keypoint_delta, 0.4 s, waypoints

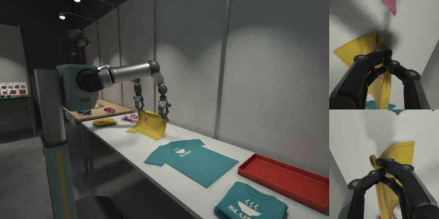R 2 356 1308, 7 100 6, -74 9 -66, 0, tips 0 -7 143, 23 -7 141, 0 11 148, -23 -4 144. L -245 359 1583, 7 100 6, 74 -9 67, 1, tips 0 8 144, 23 7 141, 0 -10 148, -23 -1 145. Base. Camera 533, 0 22 98, 100 -1 0

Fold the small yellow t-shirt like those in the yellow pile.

R506456507514496511521498517t500517490i500499499m500483493r500494497 L507455506514496512521499519t500480489i500500500m500516494r500508496 B500500500
